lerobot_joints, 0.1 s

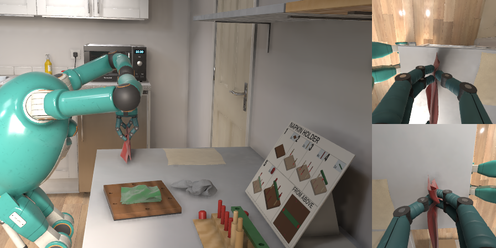R joints 118 61 -67 127 102 -93 -84, 386 -92 119, 1 0 -100, -100 4 -1, 0, tips 0 -8 145, 12 6 146, -12 8 147. L joints 135 64 -87 125 -71 81 85, 392 96 127, -1 0 -100, 100 -3 -1, 0, tips 0 11 145, 12 -7 146, -12 -5 147. Torso joints 358. Base. Camera 305 -1797 559, 19 96 -22, 98 -18 3
{"right_j1.pos": 117.5, "right_j2.pos": 61.0, "right_j3.pos": -67.5, "right_j4.pos": 126.8, "right_j5.pos": 102.4, "right_j6.pos": -92.6, "right_j7.pos": -84.3, "right_grip.pos": 0, "right_thumb_x.pos": 0.0, "right_thumb_y.pos": -7.5, "right_thumb_z.pos": 145.2, "right_index_x.pos": 11.5, "right_index_y.pos": 6.2, "right_index_z.pos": 145.9, "right_middle_x.pos": -11.5, "right_middle_y.pos": 7.6, "right_middle_z.pos": 146.6, "left_j1.pos": 134.6, "left_j2.pos": 64.1, "left_j3.pos": -87.2, "left_j4.pos": 124.8, "left_j5.pos": -70.6, "left_j6.pos": 80.8, "left_j7.pos": 85.3, "left_grip.pos": 0, "left_thumb_x.pos": 0.0, "left_thumb_y.pos": 10.5, "left_thumb_z.pos": 145.2, "left_index_x.pos": 11.5, "left_index_y.pos": -6.9, "left_index_z.pos": 146.5, "left_middle_x.pos": -11.5, "left_middle_y.pos": -4.7, "left_middle_z.pos": 146.7, "t1.pos": 358.1, "forward.pos": 0.0, "left.pos": 0.0, "turn_left.pos": 0.0}

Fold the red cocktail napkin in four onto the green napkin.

{"right_j1.pos": 117.5, "right_j2.pos": 60.8, "right_j3.pos": -67.5, "right_j4.pos": 126.5, "right_j5.pos": 102.3, "right_j6.pos": -92.7, "right_j7.pos": -84.5, "right_grip.pos": 0, "right_thumb_x.pos": 0.0, "right_thumb_y.pos": 6.8, "right_thumb_z.pos": 138.2, "right_index_x.pos": 11.5, "right_index_y.pos": -3.2, "right_index_z.pos": 141.6, "right_middle_x.pos": -11.5, "right_middle_y.pos": -4.4, "right_middle_z.pos": 141.5, "left_j1.pos": 134.5, "left_j2.pos": 64.2, "left_j3.pos": -87.2, "left_j4.pos": 124.6, "left_j5.pos": -70.7, "left_j6.pos": 80.9, "left_j7.pos": 85.0, "left_grip.pos": 0, "left_thumb_x.pos": 0.0, "left_thumb_y.pos": -1.9, "left_thumb_z.pos": 140.0, "left_index_x.pos": 11.5, "left_index_y.pos": 2.5, "left_index_z.pos": 142.4, "left_middle_x.pos": -11.5, "left_middle_y.pos": 5.0, "left_middle_z.pos": 142.5, "t1.pos": 358.1, "forward.pos": 0.0, "left.pos": -0.3, "turn_left.pos": 0.0}
